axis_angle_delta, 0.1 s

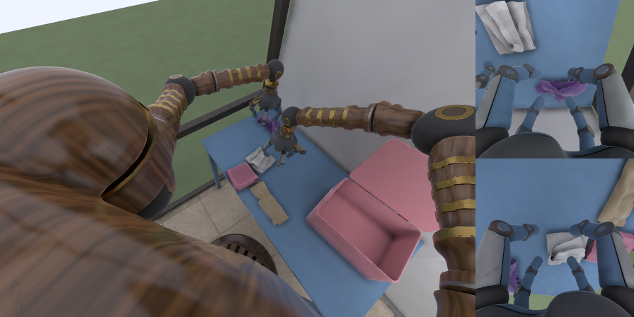R 634 152 907, 0 -1 -100, -53 85 -1, 89, tips 0 -55 179, 53 0 179, 0 54 179, -54 0 179. L 774 331 973, 0 2 -100, -40 92 2, 77, tips 0 49 179, 48 0 179, 0 -48 179, -48 0 179. Base. Head 35 58. Camera 96 43 1685, 43 30 -85, 57 -82 0

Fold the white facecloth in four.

right position: 0.0 -0.4 -0.2; rotation: -0.06 0.06 -1.00 1.0; gripper: 12.0; thumb: 0.0 -1.7 0.0; index: 1.8 0.0 0.0; middle: 0.0 1.8 0.0; ring: -1.8 0.0 0.0
left position: -0.9 0.1 -0.4; rotation: 0.32 0.31 -0.90 1.1; gripper: 10.8; thumb: 0.0 1.7 0.0; index: 1.8 0.0 0.0; middle: 0.0 -1.8 0.0; ring: -1.8 0.0 0.0
base: 0.0 0.0 0.0
head: -0.1 0.0
